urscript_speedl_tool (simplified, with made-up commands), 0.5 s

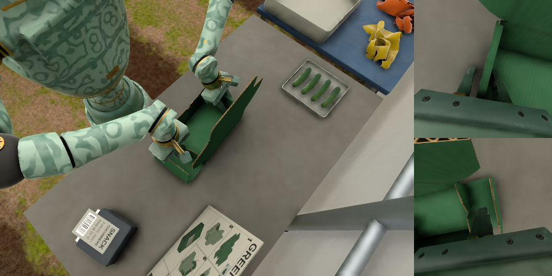R -85 703 220, 12 99 -9, -61 0 -79, 0. L 80 789 443, 43 88 -18, -55 9 -83, 34. Base. Camera 813, 1 93 36, 100 -1 0

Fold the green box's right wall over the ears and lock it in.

right: speedl(in_tool([-0.034, 0.135, -0.018, -0.01, -0.19, 0.00]), a=5)
right: rq_move(255)
left: speedl(in_tool([0.000, 0.000, 0.000, 0.00, 0.00, 0.00]), a=5)
left: rq_move(176)
set_base([0.000, 0.000, 0.000])
